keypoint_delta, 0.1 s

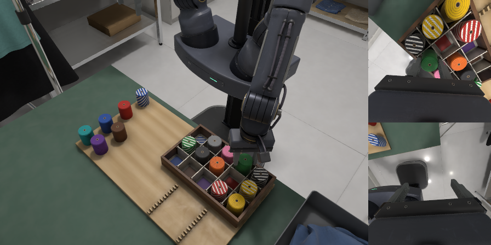R -213 519 1030, 0 100 0, -66 0 75, 110. L 168 694 450, 0 100 0, -100 0 -2, 44. Base. Camera 780, -1 76 65, 100 1 0

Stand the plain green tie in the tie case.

R500500500500500501500500501 L499512501505501499496501499 B500500500
